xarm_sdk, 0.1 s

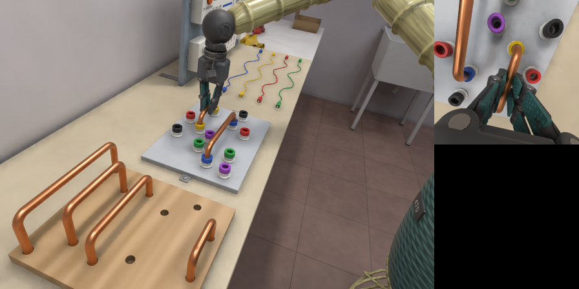R 740 -217 58, 0 0 -100, 100 8 0, 13. Camera 415 515 479, 29 -76 -58, -89 -43 12
arm.set_servo_cartesian([740.3, -216.6, 57.8, 179.9, 0.2, 94.6])
arm.set_gripper_position(101)

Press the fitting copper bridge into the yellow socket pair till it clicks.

arm.set_servo_cartesian([740.3, -216.3, 58.5, 179.9, 0.1, 94.6])
arm.set_gripper_position(0)
